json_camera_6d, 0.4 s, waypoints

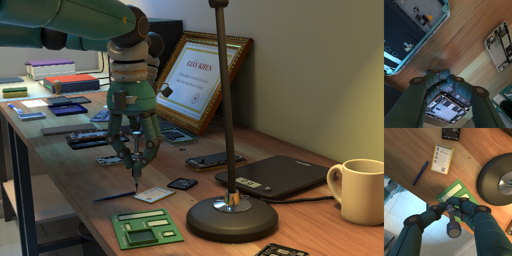R -102 58 941, 3 97 25, 93 7 -36, 4, tips 0 -10 145, 12 10 146, -12 12 146. L -152 6 1442, -17 98 1, -34 -5 -94, 0, tips 0 6 145, 12 -4 146, -12 -3 146. Base. Camera 391, -2 -97 -25
{"right": {"position": [-0.102, 0.058, 0.941], "rotation": [0.368, -0.242, 0.898, 0.930, 0.070, -0.362], "gripper": 0.004, "thumb": [0.000, -0.010, 0.145], "index": [0.012, 0.010, 0.146], "middle": [-0.012, 0.012, 0.146]}, "left": {"position": [-0.152, 0.006, 1.442], "rotation": [0.923, 0.165, -0.347, -0.344, -0.051, -0.938], "gripper": 0.000, "thumb": [0.000, 0.006, 0.145], "index": [0.012, -0.004, 0.146], "middle": [-0.012, -0.003, 0.146]}, "base": [0.000, 0.000, 0.000]}

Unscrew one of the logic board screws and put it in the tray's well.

{"right": {"position": [-0.096, 0.076, 0.871], "rotation": [0.677, -0.196, 0.709, 0.736, 0.150, -0.661], "gripper": 0.000, "thumb": [0.000, 0.005, 0.138], "index": [0.012, 0.002, 0.143], "middle": [-0.012, -0.003, 0.139]}, "left": {"position": [-0.152, 0.006, 1.442], "rotation": [0.923, 0.165, -0.347, -0.344, -0.050, -0.938], "gripper": 0.000, "thumb": [0.000, 0.004, 0.144], "index": [0.012, -0.002, 0.145], "middle": [-0.012, -0.002, 0.146]}, "base": [0.000, 0.000, 0.000]}
